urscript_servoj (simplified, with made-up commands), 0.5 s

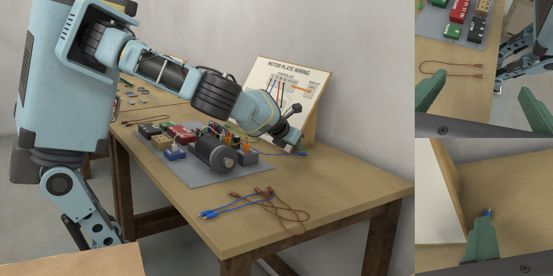R joints 78 56 -88 88 -150 27 59, 625 -346 41, 75 14 -64, 16 -99 -3, 0. L joints -26 55 63 130 124 -103 116, 212 380 251, 0 -70 -71, -100 -1 1, 99. Torso joints 478. Base. Camera -190 -1262 518, 43 83 -35, 89 -46 0
right: servoj([1.3591, 0.9778, -1.5389, 1.5328, -2.6131, 0.4728, 1.0218])
right: rq_move(255)
left: servoj([-0.4476, 0.9677, 1.0936, 2.2686, 2.1666, -1.7905, 2.0239])
left: rq_move(25)
set_torso([0.478])
set_base([0.000, 0.000, 0.0000])

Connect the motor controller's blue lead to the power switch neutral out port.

right: servoj([1.4334, 0.9377, -1.5389, 1.7031, -2.4553, 0.9440, 1.1362])
right: rq_move(213)
left: servoj([-0.4477, 0.9681, 1.0927, 2.2686, 2.1661, -1.7899, 2.0239])
set_base([0.000, 0.000, 0.0001])
